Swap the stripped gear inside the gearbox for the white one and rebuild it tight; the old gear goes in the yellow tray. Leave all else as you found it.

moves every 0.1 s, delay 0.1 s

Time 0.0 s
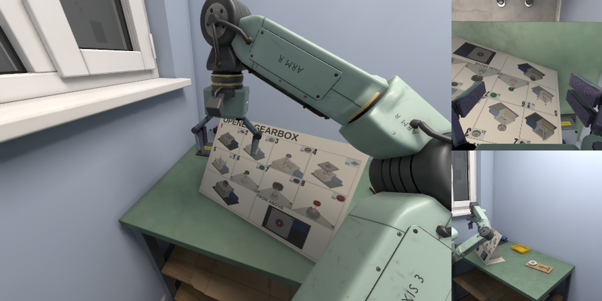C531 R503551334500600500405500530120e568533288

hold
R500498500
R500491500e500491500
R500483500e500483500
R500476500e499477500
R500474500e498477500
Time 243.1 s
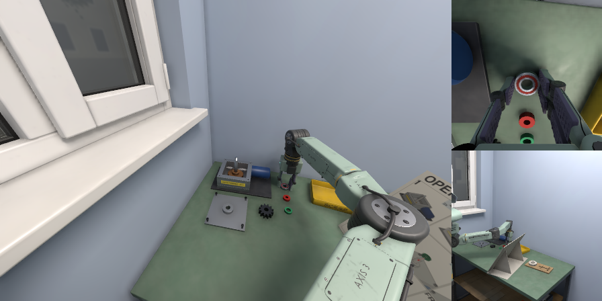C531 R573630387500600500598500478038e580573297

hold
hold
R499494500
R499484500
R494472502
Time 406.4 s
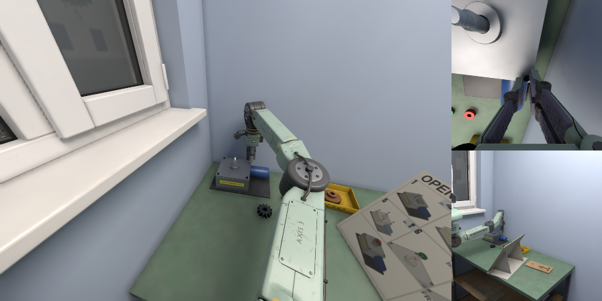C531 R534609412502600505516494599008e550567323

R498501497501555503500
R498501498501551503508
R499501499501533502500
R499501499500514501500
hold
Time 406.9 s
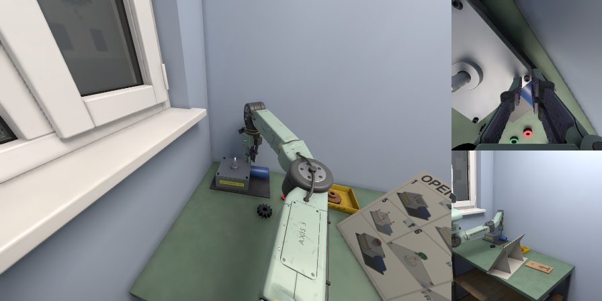C531 R534610411502600505581495558017e551567322

hold
hold
R501500502500476499500
R502500503499452498500
R502500503499441497500
R502500503499442497500
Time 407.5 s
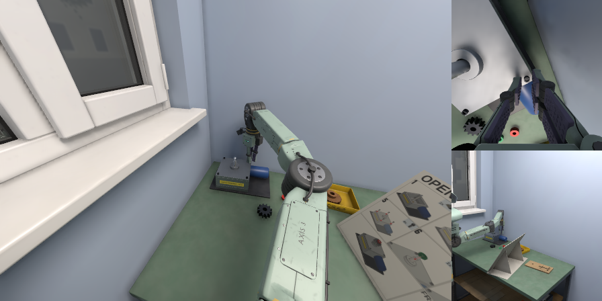C531 R534610412502600505567495574016e550567322

R501499503499441496500
R500499503499441496500
R498500503499439497500
R498500503499441497500
R498500502499440497500
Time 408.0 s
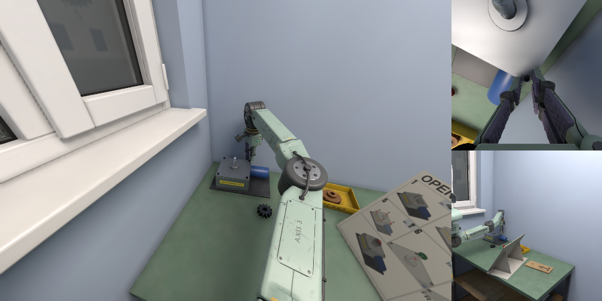C531 R534609413502600505458496591016e549567323

R498500502499441497500
R497500501499440497500
R497500501499445497491
R498500501500464498500
R499500500500485499500
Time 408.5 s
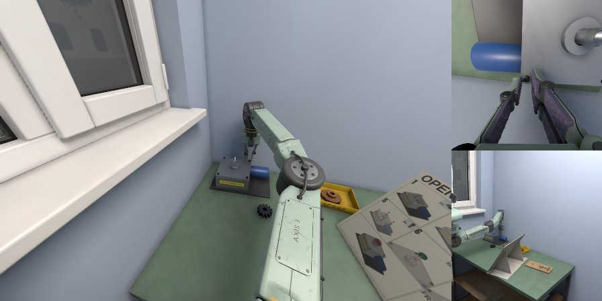C531 R533609414502600506400501508016e548567324

hold
hold
R500500500500500500500
hold
hold
R501500499500524501500
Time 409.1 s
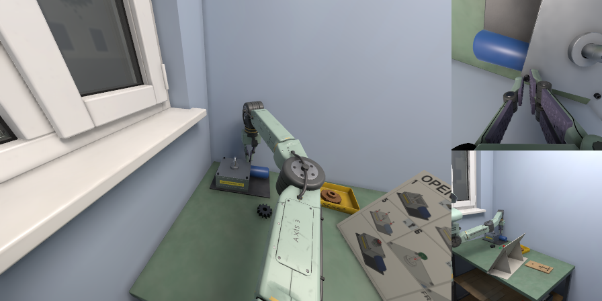C531 R532609414502600506400502494009e548567324

R503500499500547503500
R503500498501559503500
R503500498501559503500
R502501498501559503500
R502501497501559503500
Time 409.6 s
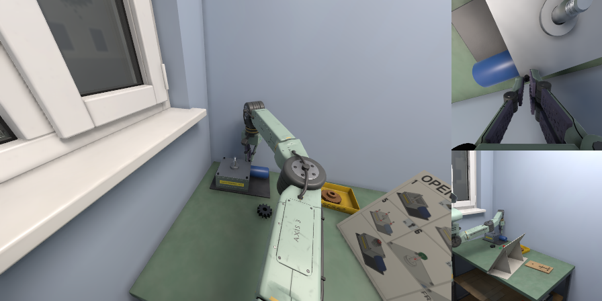C531 R534609414502600506423498564008e548567323

R501501497501560503500e504503498
R501501496501560504500
R500501497501559504500
R499501497501559503500
R498501497501559503500
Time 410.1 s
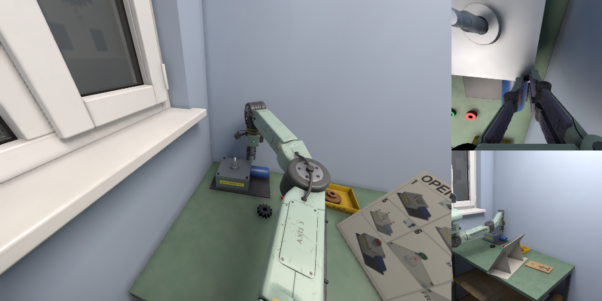C531 R534609412502600505519495598008e550567322

R498501497501556503508
R498501498501536502500
R499501499500516501500
hold
hold
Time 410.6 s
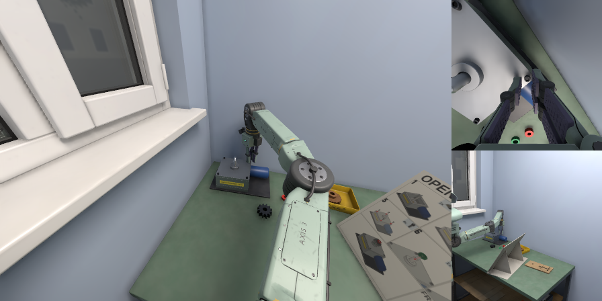C531 R533610411502600505582495557017e551567322

hold
hold
R501500502500476499500
R502499502499452498500
R502499503499441497500
R501500503499441496500
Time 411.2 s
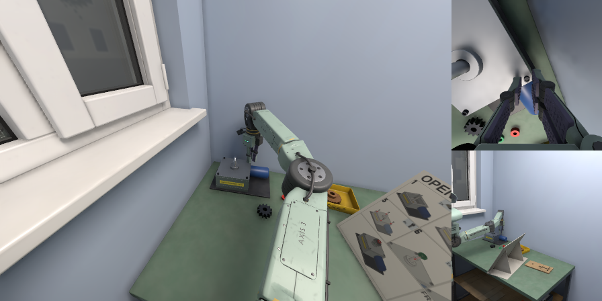C531 R534610412502600505560495580017e551567322

R500500504499440496500
R500500503499440497500
R500500503499440497500
R499500503499441497500
R497500503499441497500
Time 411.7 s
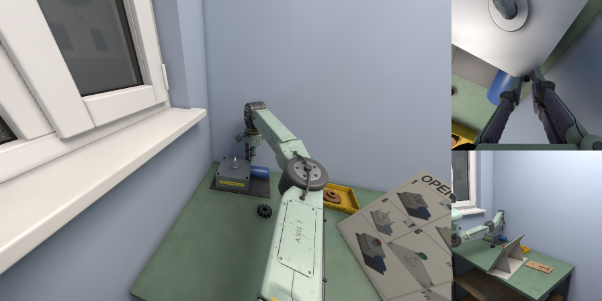C531 R534610413502600505457496590017e549567323

R497500502499440497500
R497500501499440496500
R497500501499444497491
R498500500500463498500
R499500500500485499500
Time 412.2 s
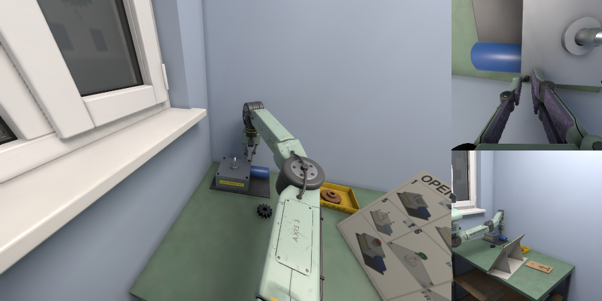C531 R533610414502600506400502507016e547567324

R500500500
hold
hold
hold
hold
R501500500500524501500
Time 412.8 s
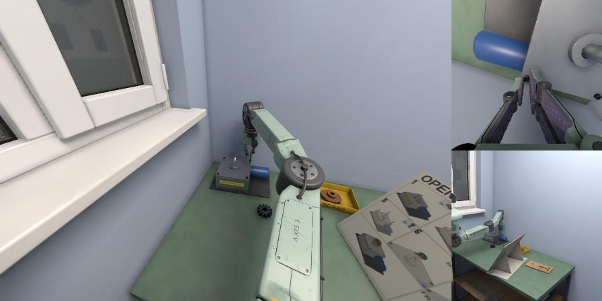C531 R532610414502600506400503494009e548567324

R503500499501548503500
R503500499501558503500
R503500498501559503500
R502500498501559503500e503503498
R502500497501561503500
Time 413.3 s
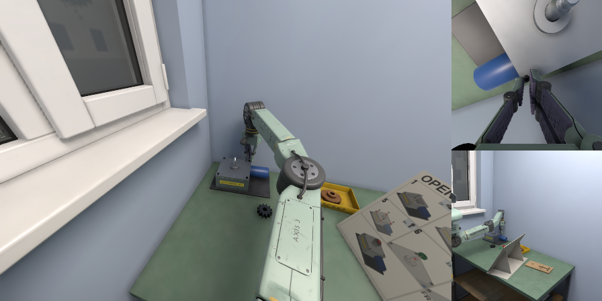C531 R534610414502600505430498571008e548567323

R501501497501560504500
R501501496501560504500
R500501497501560503500
R499501497501561503500
R498501497501560503500
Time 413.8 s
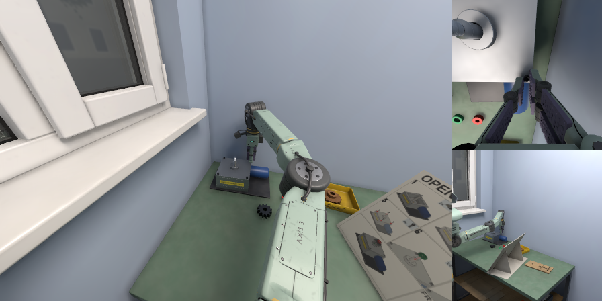C531 R534610412502600505519495598008e550567322

R498501497501556503508
R498501498501536502500
R499501499500516501500
R500500500500504500500
hold
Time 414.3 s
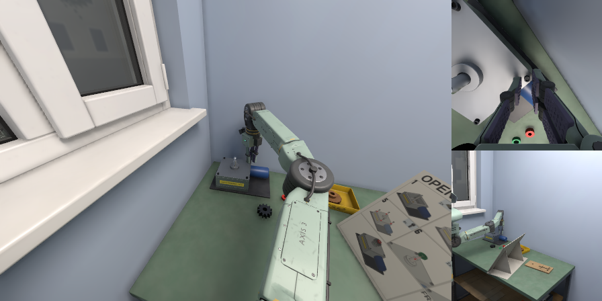C531 R533610411502600505582496557017e551567322

hold
hold
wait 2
R501500501499476499500
R502500502499452498500
R502500503499442497500
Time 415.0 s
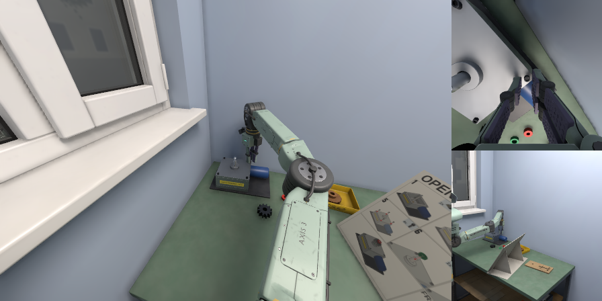C531 R533610411502600505580495559017e551567322

R502500503499441497500
R500500503499440497500
R500500504499440497500
R499500504499441496500
R498500503499441496500
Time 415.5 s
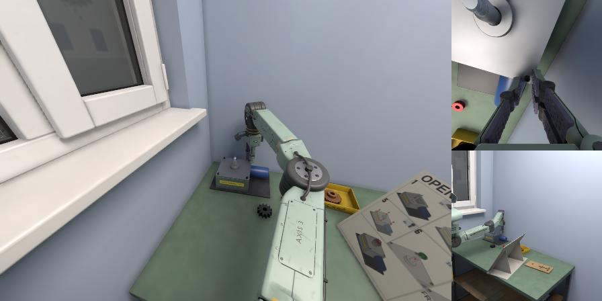C531 R534610413502600505478495597017e549567323

R498500502499441497500
R498500502499440497500
R497500501499441497500
R497500501499444497491
R498500500500464498500
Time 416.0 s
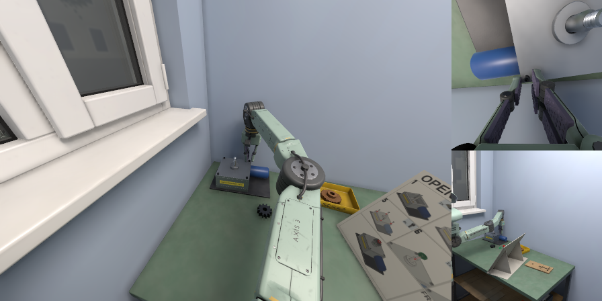C531 R533610414502600506404500527017e548567324

R499500500500484499500
hold
hold
R500500500500500500500
hold
hold
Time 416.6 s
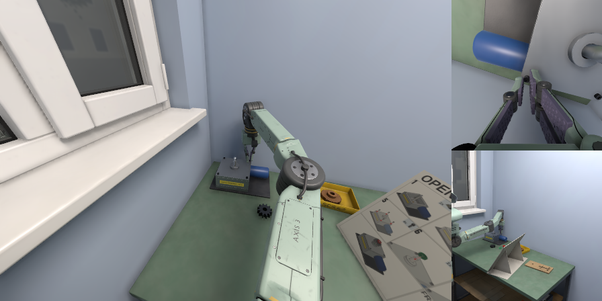C531 R532610414502600506400502494009e548567324

R501500500500524501500
R502500500501547503500
R503500499501559503500
R503500498501559503500
R502500497501560503500e504502498
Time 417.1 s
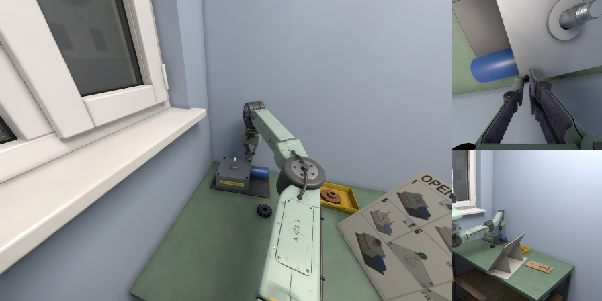C531 R533610414502600506417499555009e548567323

R502500497501560503500
R501500497501560504500
R501501497501560504500
R500501497501559503500
R499501497501560503500
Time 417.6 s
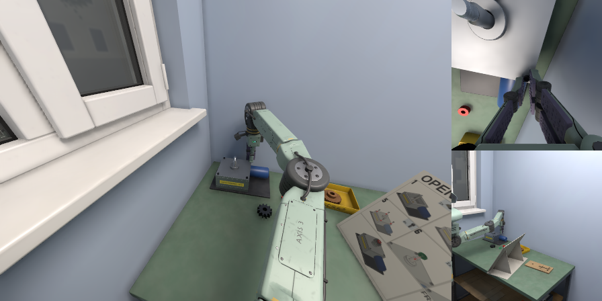C531 R534610413502600505509495599008e550567323

R498501497501560503500
R498501497501557503508
R498501498501537502500
R499501499500515501500
hold
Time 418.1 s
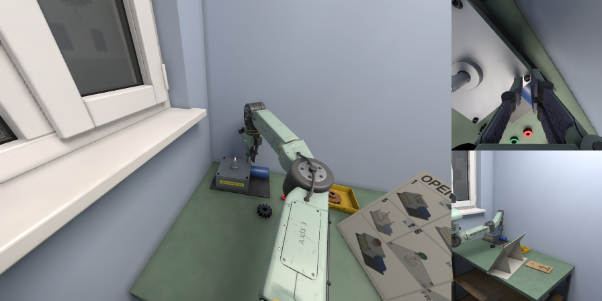C531 R533610411502600505581495558016e551567322

hold
R500499500500500500500
hold
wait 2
R502500501500476499500
R502500502499452497500
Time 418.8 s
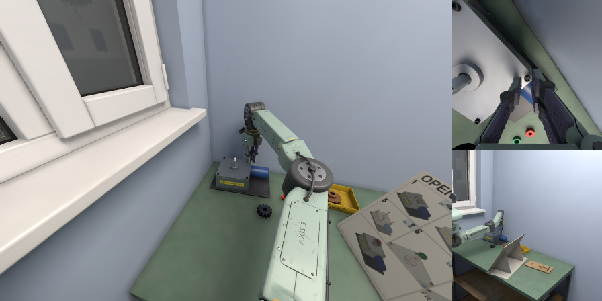C531 R533610411502600505580496559017e551567322

R502500503499441497500
R501500503499440497500
R501500503499441497500
R499500504499441497500
R499500504499440496500
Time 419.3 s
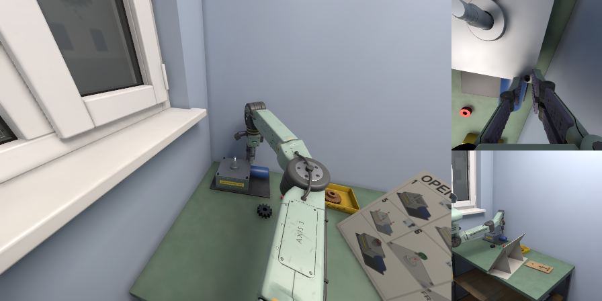C531 R534610413502600505489495599017e550567322

R498500503499440496500
R498500502499440497500
R498500502499441497500
R498500501499441497500
R497500501499445497491
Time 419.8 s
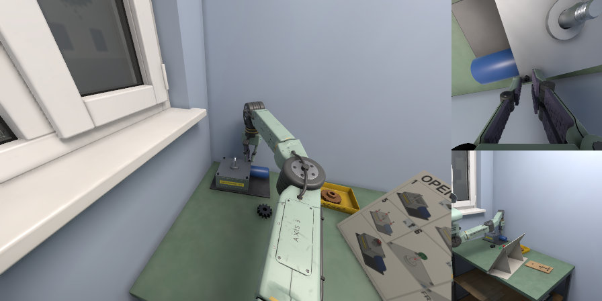C531 R533610414502600506407500537017e548567323

R498500500499464498500
R499500500500484499500
hold
hold
R501500500500524501500
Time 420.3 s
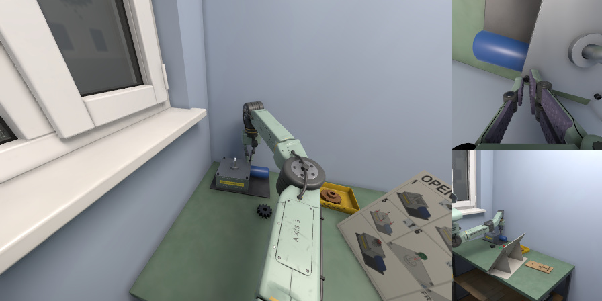C531 R532610414502600506400502494009e548567324

R502500500501548503500
R503500499501559503500e501502500
R503500498501558503500
R502501498501560503500
R502501497501559503500
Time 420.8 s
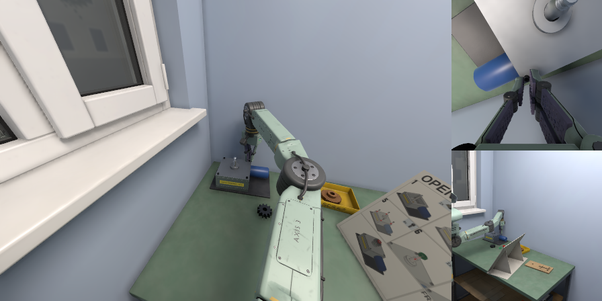C531 R534610414502600506430498572008e548567323

R501501497501559504500
R501501496501561504500
R500501497501559503500
R499501497501559503500
R498501497501559503500
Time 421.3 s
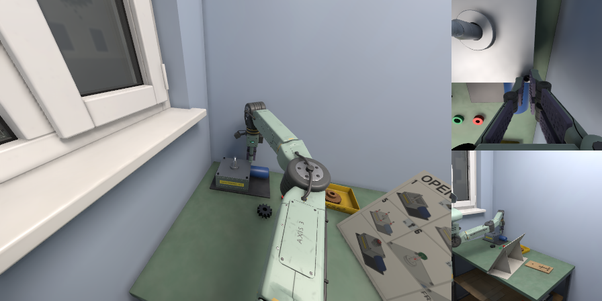C531 R534610412502600505529495595008e550567322

R498501497501557503508
R498501498500537502500
R499501499500516501500
hold
hold
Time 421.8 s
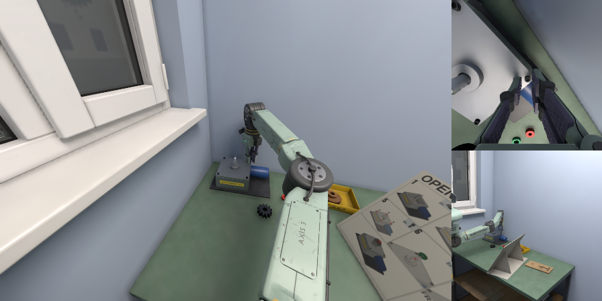C531 R533610411502600505582496557017e551567322

R501500500500500500500
hold
R500500501500496500500
R501499501500476499500
R501499502499455498500
R502500503499444497500
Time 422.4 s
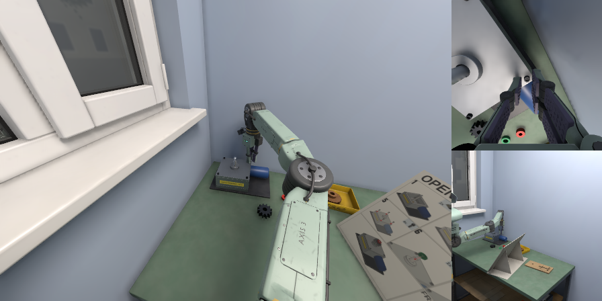C531 R534610411502600505573495568017e551567322

R501500503499440497500
R500500503499440496500
R500500503499441496500
R499500503499440497500
R499500503499441497500
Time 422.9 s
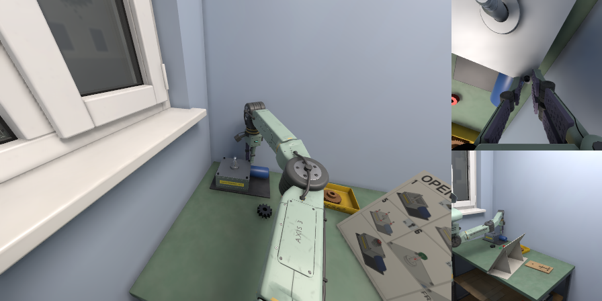C531 R534610413502600505467496594017e549567323

R498500503499441497500
R497500502499441497500
R497500501499440497500
R497500501499444497491
R498500501500463498500
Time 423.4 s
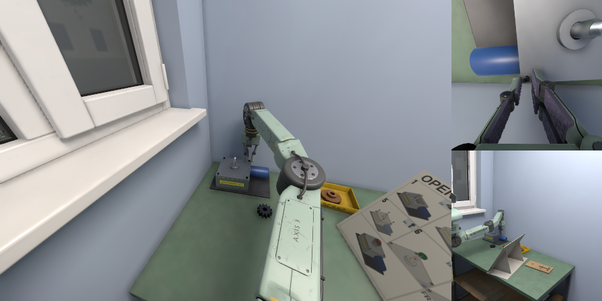C531 R533610414502600506402501518017e548567323

R499500500500484499500
hold
hold
hold
hold
R501500500500523501500
